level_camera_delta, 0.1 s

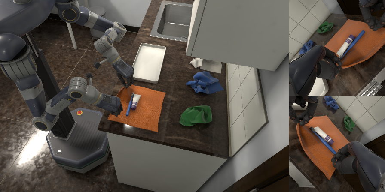R -114 804 534, 7 100 0, 99 -7 8, 0, tips 17 47 122, 25 54 126, 6 50 124, -10 40 66, -21 39 59. L -71 803 707, 6 100 -4, -87 7 49, 0, tips 17 -44 122, 24 -55 125, 5 -52 124, -11 -43 56, -22 -41 51. Base. Camera 1761, 3 79 62, 100 -3 0

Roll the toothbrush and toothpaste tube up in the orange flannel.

R501498499500500500500t499498501i499496499m500499501r500500497l501500497 L501498501t501482492i497511496m501508495r500500500l500500500 B500500500
